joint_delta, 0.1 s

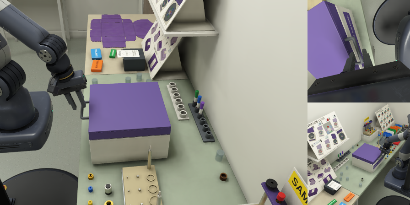R joints 19 -4 131 8 40 -114, 301 -61 171, 25 0 -97, -97 1 -25, 23. Torso joints 494. Base. Camera 400 -862 792, 16 78 -61, 99 -16 6

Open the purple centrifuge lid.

R492513504500482506500 B500500500
